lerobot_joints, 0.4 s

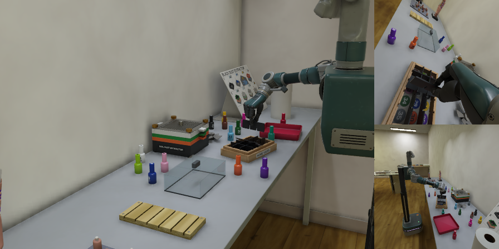R joints 71 89 -85 60 141 -78 -95, 409 -569 1030, 6 9 -99, 56 82 11, 0, tips 15 41 124, 16 54 125, 7 45 63, -10 42 56, -22 42 51. Torso joints 787. Base. Camera 108 1100 1488, 34 -90 -27, -94 -35 -2
{"j1.pos": 70.7, "j2.pos": 88.9, "j3.pos": -84.6, "j4.pos": 60.2, "j5.pos": 141.0, "j6.pos": -77.6, "j7.pos": -94.7, "grip.pos": 0, "thumb_x.pos": 14.9, "thumb_y.pos": 41.3, "thumb_z.pos": 124.1, "index_x.pos": 16.4, "index_y.pos": 54.3, "index_z.pos": 125.3, "middle_x.pos": 6.6, "middle_y.pos": 45.3, "middle_z.pos": 62.9, "ring_x.pos": -9.8, "ring_y.pos": 42.4, "ring_z.pos": 55.9, "little_x.pos": -21.9, "little_y.pos": 41.7, "little_z.pos": 51.0, "t1.pos": 787.4, "forward.pos": 0.0, "left.pos": 0.0, "turn_left.pos": 0.0}

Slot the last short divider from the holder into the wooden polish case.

{"j1.pos": 65.9, "j2.pos": 83.1, "j3.pos": -86.0, "j4.pos": 45.9, "j5.pos": 145.1, "j6.pos": -82.4, "j7.pos": -105.8, "grip.pos": 0, "thumb_x.pos": 16.8, "thumb_y.pos": 51.5, "thumb_z.pos": 120.4, "index_x.pos": 17.8, "index_y.pos": 42.8, "index_z.pos": 120.6, "middle_x.pos": 6.6, "middle_y.pos": 44.5, "middle_z.pos": 62.4, "ring_x.pos": -9.9, "ring_y.pos": 42.6, "ring_z.pos": 55.6, "little_x.pos": -21.2, "little_y.pos": 40.8, "little_z.pos": 51.8, "t1.pos": 787.4, "forward.pos": -0.1, "left.pos": -0.1, "turn_left.pos": 0.0}
